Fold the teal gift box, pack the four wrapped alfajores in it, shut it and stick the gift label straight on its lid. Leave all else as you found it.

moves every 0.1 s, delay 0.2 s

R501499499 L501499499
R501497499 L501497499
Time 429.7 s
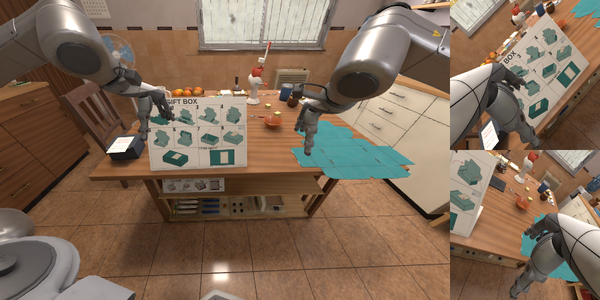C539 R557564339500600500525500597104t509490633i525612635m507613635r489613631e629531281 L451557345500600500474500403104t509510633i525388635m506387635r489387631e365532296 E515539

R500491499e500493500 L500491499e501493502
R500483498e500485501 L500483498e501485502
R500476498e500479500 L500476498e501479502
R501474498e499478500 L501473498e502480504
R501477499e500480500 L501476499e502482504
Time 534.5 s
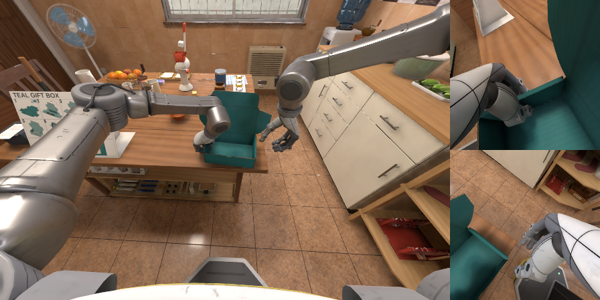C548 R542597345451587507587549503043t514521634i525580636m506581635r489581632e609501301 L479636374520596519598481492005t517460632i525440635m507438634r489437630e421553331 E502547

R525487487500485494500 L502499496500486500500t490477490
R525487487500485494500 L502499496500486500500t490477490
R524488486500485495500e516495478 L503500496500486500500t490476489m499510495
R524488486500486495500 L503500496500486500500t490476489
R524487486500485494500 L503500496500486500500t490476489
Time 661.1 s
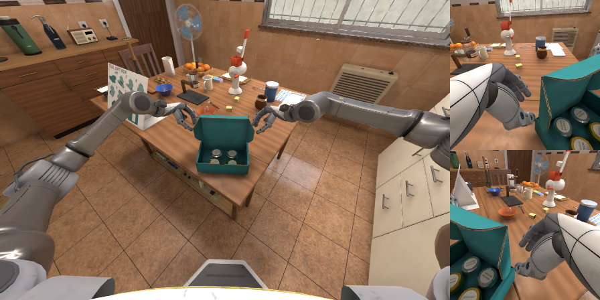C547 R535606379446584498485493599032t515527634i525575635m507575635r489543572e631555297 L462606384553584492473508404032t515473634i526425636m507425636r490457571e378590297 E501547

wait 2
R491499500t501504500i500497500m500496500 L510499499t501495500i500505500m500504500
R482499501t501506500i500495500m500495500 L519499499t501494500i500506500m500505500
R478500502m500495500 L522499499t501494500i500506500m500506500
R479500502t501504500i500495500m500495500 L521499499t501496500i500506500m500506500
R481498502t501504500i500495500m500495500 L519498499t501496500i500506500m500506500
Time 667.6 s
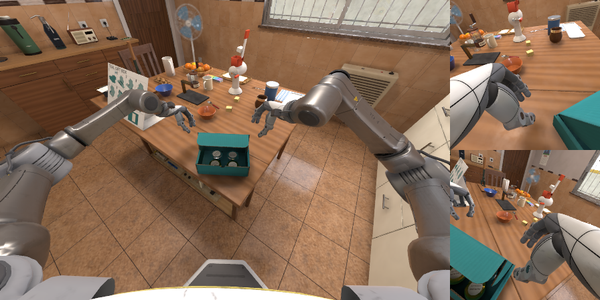C547 R530589360469594513490483598053t513516634i526586636m507586635r489543571e622581298 L458615391538592488483494402032t515474634i526425636m507425635r489457571e381578305 E501547

R457497502489505489500e446468539 L546520504490496500500
R456501502489505490500e450461532 L548520499492496499500
R459504502490505491500e453462525 L548520496493496499500
R463506503492505491500e457465519 L544518495494497499500
R473511502494504494500e468476512 L533516492496498499500
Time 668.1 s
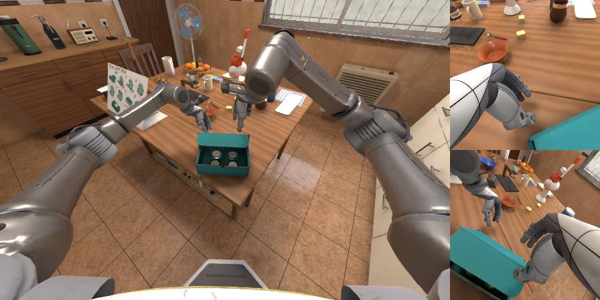C547 R509584359490599493500507600053t513516634i526586636m507586635r489543571e595562321 L479625397537587469491470405032t515474634i526425636m507425635r489457571e404579319 E501547

R484517501496502497500e482488505 L519513489498498499500e511509500
R493521500e494503501 L508510485
R498521498e501510499 L502506485
R501516498 L500506489
L500501496
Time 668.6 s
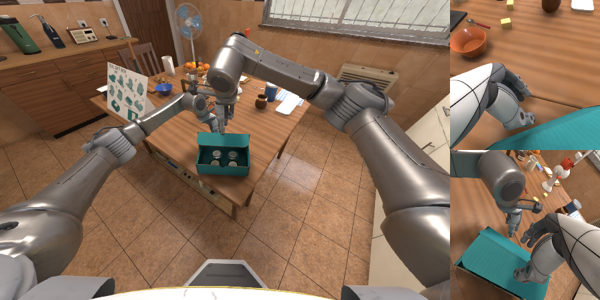C547 R497592360499599483507517598053t513516634i526586636m507586635r489543571e581552327 L494633392540584464494463407032t515474634i526425636m507425635r489457571e414583321 E501547

hold
hold
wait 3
L500498500
hold
hold
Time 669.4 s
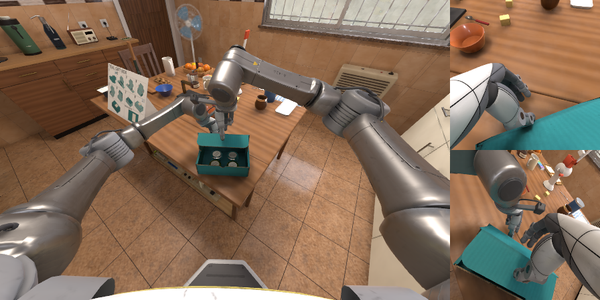C547 R497597360499599483506517598053t513516634i526586636m507586635r489543571e581555327 L494635390540584464494463407032t515474634i526425636m507425635r489457571e412585320 E501547

hold
R501506500498500500500 L501499498
R502512502496500500500
R502515503
R501515502
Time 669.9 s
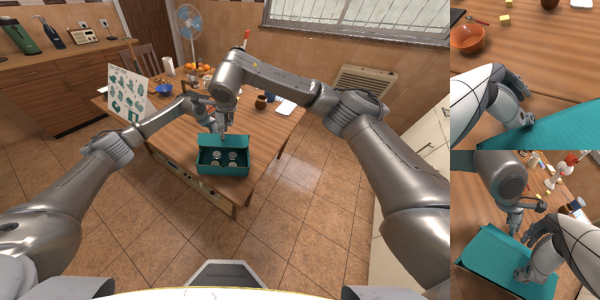C547 R497598360499598481506519598053t513516634i526586636m507586635r489543571e581555327 L494635390540584464494463407032t515474634i526425636m507425635r489457571e412584321 E501547

R500515500503501500500
R500515498507501500500
R500515494511500499500t501504500
R500514491513500499500t501505500
R500513489515500499500t501506500
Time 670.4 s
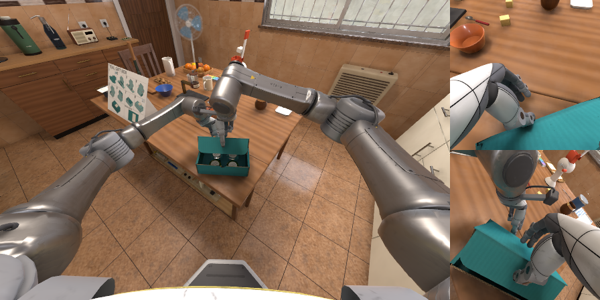C547 R497607361499599486507514599058t512512634i526586636m507586635r489543571e582559327 L494635390540584464494463407032t515473634i526425636m507425635r489457571e412584321 E501547

R500513489516500499500t501507499
R500514488516500499500t501508499 Lt500501500
R500514489516500499500t501508499
R500515490516500498500t501507500e492497503 Lt500502500
R499516490516500498500t501507500e487491505
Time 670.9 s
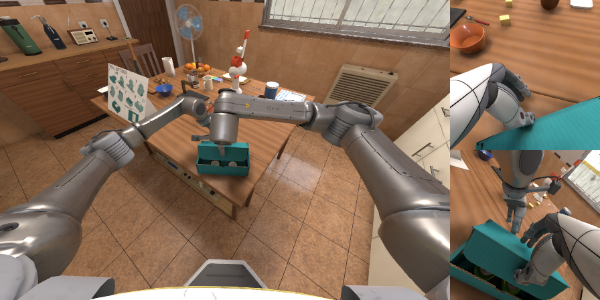C547 R497614356501599513507487599055t513514634i526586636m507586635r489543571e583562326 L494635390540584464494463407031t515472634i526425636m507425635r489457571e412584321 E501547

R499515491516500499500e485491505 Lt499503500
R499513491513500499500e484491505
R500511494503500500500e489489503 Lt499504500
R500509497492500500500i499499500e497485502
R501507498486500500500t500503500m500498500e503484501
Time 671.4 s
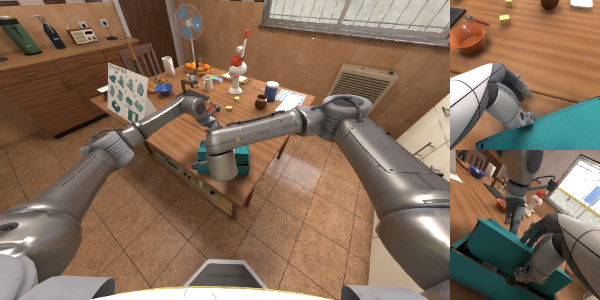C547 R497621352502593537506462592053t513518634i526587636m507587635r489543571e576558328 L494634390540584464494463407031t515472634i526425636m507425635r489457571e412584321 E501547

R501505496484500501500e506490499 Lt499504501
R501502492485500502500m500497500e508495498
R502501489486500502500m500496500e511499498 Lt499504501
R502502487488500501500t500501500m500495500e507502498 Lt500502500
R501503488490500501500t499497500e505506498 Lt500501500
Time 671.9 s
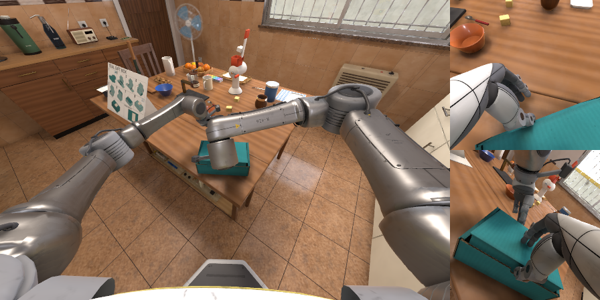C547 R497624349501599515507485599051t513519634i525586636m507587635r489543571e577552328 L494634390540584464494463407034t514475634i526425636m507425635r489457571e412584321 E501547

R500505490492500501500 Lt500499500
R500506492494500500500t499497500 Lt500498500
R500504494
Rm500501500
Ri501499500m500502500
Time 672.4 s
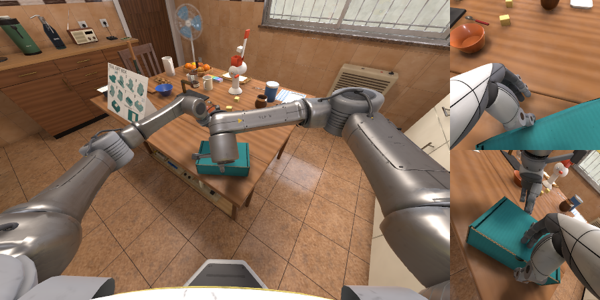C547 R497626344500600500507500600052t513517634i525586636m507583635r489543571e579554328 L494634390540584464494463407034t514475634i526425636m507425635r489457571e412584321 E501547

Ri501498500m500502500
R501499499i501497500 L501498500
R501491499 L501492506500501500500
R503481499 L499485510
R511477498500499500500i499500500 L492479506502501502500
R521479497500497500500 L483477497505501504500
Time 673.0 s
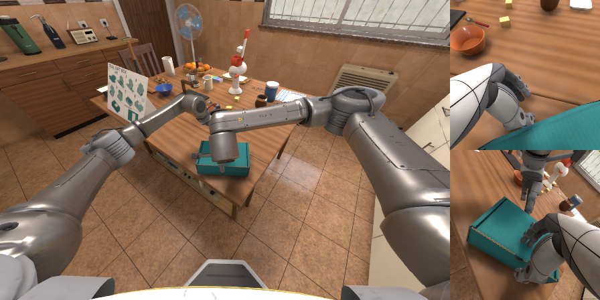C547 R497624343500600500507500600053t513516634i526585636m507585635r489543571e579553327 L494632392540584463493463407033t514474634i526425636m507425635r489457571e413583321 E501547

R531481496500496500500 L474473488507503505500
R539483495500496500500i500501500 L467472481508504505500
R542485494500495500500 L464471478509504506500
R543485494499495500500 L463471478509504507500
R543485495499495500500 L463471478509504507500e464484482
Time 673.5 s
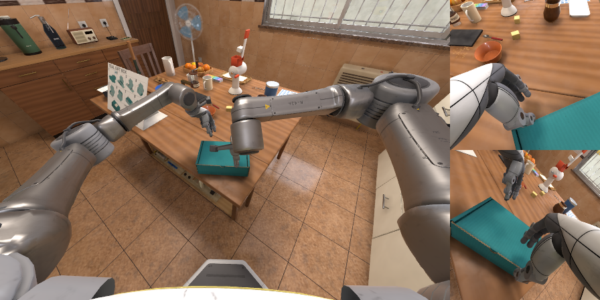C547 R512614342500600501501499600053t513516634i525585636m507585635r489543571e594544323 L481620388532591472492474404033t514474634i526425636m507425635r489457571e401576319 E501547

R543485495500495500500 L463471478508504506500e466486480
R543485495500495500500 L463471477508504506500
R540486495500496500500 L465474479508504506500
R525491496 L478483486504503504500
R509496498499499500500 L492494495500501502500
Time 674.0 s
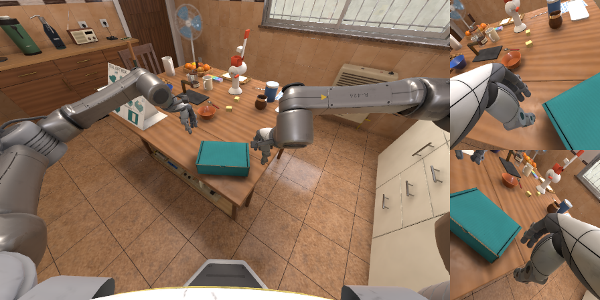C547 R535606340500600501491499600053t513516634i525586636m507585635r489543571e620536307 L461605377519597488488490401033t514474634i526425636m507425635r489457571e380566308 E501547

L499500500499500501500
hold
hold
hold
hold
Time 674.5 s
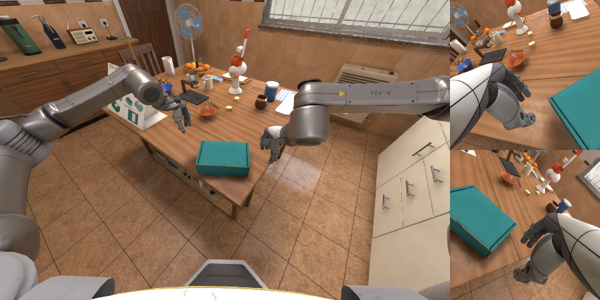C547 R539605339500600500489500599053t513516634i525586636m507585635r489543571e627533300 L457602375516598489486492401033t514474634i526425636m507425635r489457571e375563304 E501547

R500499499 L500499499
L500499499
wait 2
R511485492500503500500 L493485479501497502500t501496500i500505500m500503501
R521470486500507500500 L485472460502494504500t500495499i500504499m500501500
R526463481501508500500 L482465451503493504500t501484496i499509498m500507498r500500498
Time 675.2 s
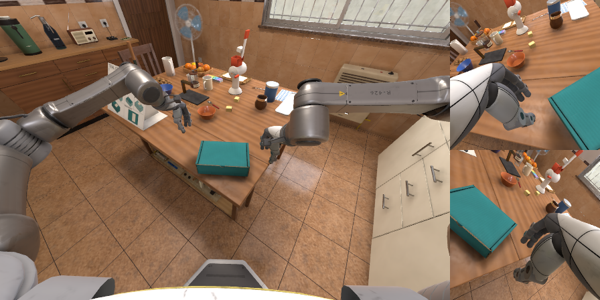C547 R539605339500600500490500599053t513516634i525586636m507585635r489543571e626533300 L457602375516598489486492401033t514474634i526425636m507425635r489457571e375563304 E501547

R526464481500508499500 L483466452502493504500t500498500i500501500m500502500r500500501
R526465484499508499500 L483467454501492505500t500495499i500503499m500504499r500500499
R526465486499508500500 L482468454501492505500t499506502i501497501m500499501r500500501
R527465485500508500500 L482467453501493505500
R527464483500508499500 L483467452501493505500i500498501
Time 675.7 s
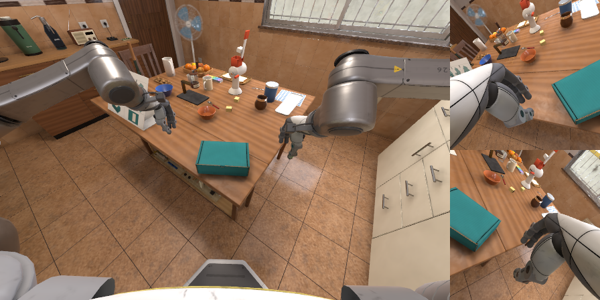C547 R552587332500600500503500600053t513516634i525586636m507585635r489543571e636523286 L448586353510599496500496400018t516465633i525432635m507430635r489457571e364549294 E501547

R526464482499508500500 L482466452501493505500
R524467484499508500500 L483469456500493505500
R515479490 L490481473500496504500
R506492497499502499500 L496493490
hold
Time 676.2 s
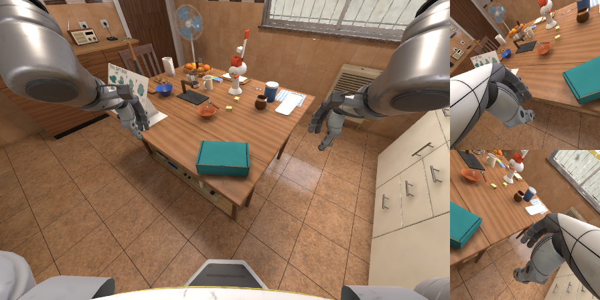C547 R566569324499600501518500598053t513516634i525586636m507585635r489543571e643515267 L438569329502600501514501401023t515469634i525430636m507430635r489457571e357533281 E501547

hold
hold
R500499497501500500500
hold
hold
